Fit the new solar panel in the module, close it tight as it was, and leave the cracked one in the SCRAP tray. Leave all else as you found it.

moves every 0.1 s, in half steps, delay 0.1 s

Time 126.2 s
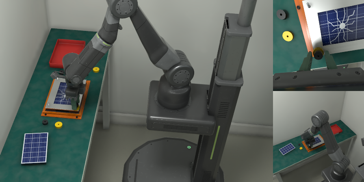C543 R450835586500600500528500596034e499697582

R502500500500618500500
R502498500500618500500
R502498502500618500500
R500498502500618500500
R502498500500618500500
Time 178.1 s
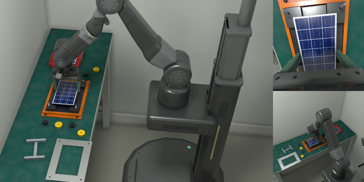C543 R437838615500600500400500508098e488704598

R502504502
R502506502
R502508500
R502508498
R500506500500500500512
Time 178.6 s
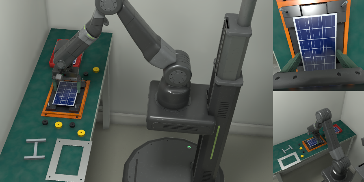C543 R437840615500600500400500508098e487705598

hold
R502500500
hold
hold
hold
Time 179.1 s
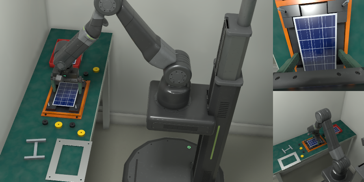C543 R437841615500600500400500508110e486706598

R502476498500500500460
R504454494500500500460
R510446472500500500460
R517452444500500500460
R525470416500498500467
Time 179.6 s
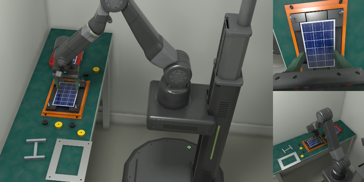C543 R438832611500600500400500508070e492701597

R531490398
R533500390
R533500388
R535498390
R533498390
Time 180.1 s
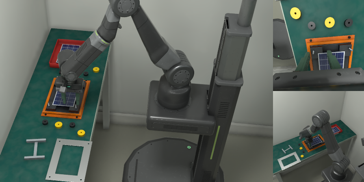C543 R446830582500600500400500508047e500696582

R533500390
R535500390
R535498390
R533498390
R533500392
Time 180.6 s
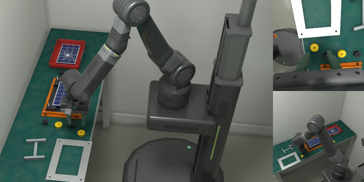C543 R455830551500600501400500508047e507696567

R533504392
R531520392
R531536398
R523538422
R516530452
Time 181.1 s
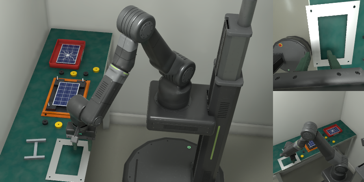C543 R464835522500600501400500507047e512701550

R508516480
R502504494
hold
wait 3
R502498504
hold
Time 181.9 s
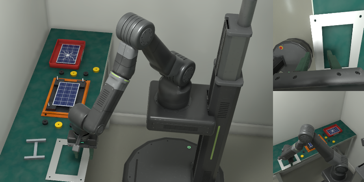C543 R465839518500600500400500508047e511704545

hold
hold
R500512502
R500526500
R502532500
